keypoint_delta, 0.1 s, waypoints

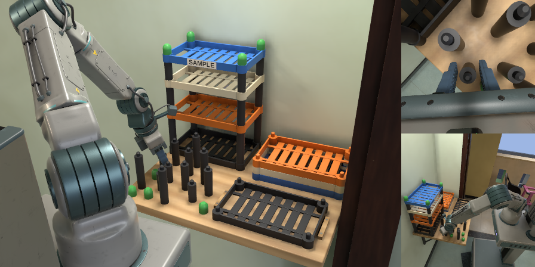R -127 682 1098, 31 94 13, 38 0 -92, 35. Base. Camera 1473, -1 47 88, 100 3 0

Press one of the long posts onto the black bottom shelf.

R499499499501500501501500501 B500500500
